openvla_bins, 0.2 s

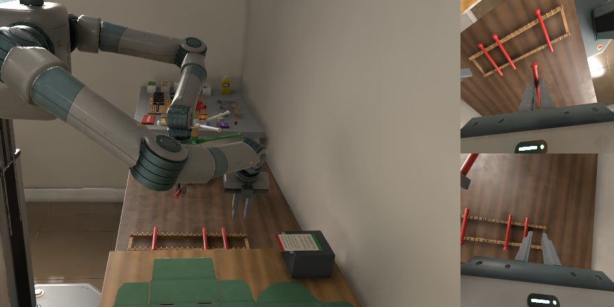R 32 189 1358, -10 74 67, 99 3 12, 25. L -162 117 1419, -4 86 50, -98 -13 15, 11. Base. Camera 803, 8 -92 -38

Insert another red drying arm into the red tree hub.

90 132 122 128 128 128 49 120 89 152 121 165 145 0 128 128 128
